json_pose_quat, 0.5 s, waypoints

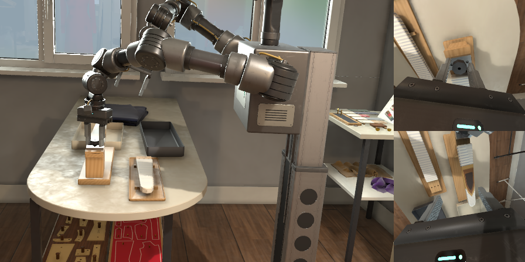R 537 -139 310, 33 9 -94, 93 11 34, 86. L 636 37 146, 0 -1 -100, 94 -33 0, 40. Base. Camera 383 1603 614, -6 -97 -25, -100 5 6
{"right": {"position": [0.537, -0.139, 0.310], "rotation": [0.095, 0.652, 0.738, 0.145], "gripper": 0.086}, "left": {"position": [0.636, 0.037, 0.146], "rotation": [0.002, 0.816, 0.578, -0.002], "gripper": 0.040}, "base": [0.000, 0.000, 0.000]}

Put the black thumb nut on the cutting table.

{"right": {"position": [0.537, -0.138, 0.310], "rotation": [0.096, 0.652, 0.738, 0.146]}, "left": {"position": [0.635, 0.037, 0.146], "rotation": [0.000, 0.999, 0.040, -0.003]}}
